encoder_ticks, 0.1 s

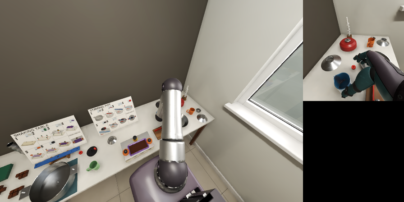R joints 31 63 7 106 34 -45 40, 545 -285 188, 64 -4 -76, -6 -100 0, 96, tips 15 -10 124, 21 103 125, 4 103 125, -13 104 122, -28 102 104. Torso joints 902. Base. Camera 15 115 990, 63 -32 -71, -46 -89 0
2401,2760,2124,3253,2434,1534,2503,96,15,-10,124,21,103,125,4,103,125,-13,104,122,-28,102,104,902,0,0,2048

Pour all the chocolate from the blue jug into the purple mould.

done
